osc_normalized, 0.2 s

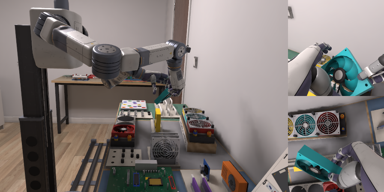R 596 -136 1098, -34 69 -64, 61 -36 -71, 19, tips 16 29 124, 23 64 125, 7 63 125, -10 43 56, -22 42 51. L 584 -68 1090, 61 -36 -70, -70 -66 -27, 96, tips 15 33 109, 21 -126 111, 4 -126 112, -13 -127 108, -29 -120 89. Base. Camera 419 -1158 1299, 5 97 -22, 100 -4 3

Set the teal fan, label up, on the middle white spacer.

[0.000, 0.000, 0.000, 0.000, 0.000, 0.000, 0.91, 0.000, 0.000, 0.000, 0.000, 0.000, 0.000, 0.000, 0.000, 0.000, 0.000, 0.000, 0.000, 0.000, 0.000, 0.000, 0.063, -0.039, -0.083, -0.032, 0.017, 0.017, -1.00, 0.000, 0.000, 0.000, 0.000, 0.015, 0.010, 0.000, 0.018, 0.010, 0.000, 0.016, 0.013, 0.002, 0.023, 0.025, 0.000, 0.000, 0.000]
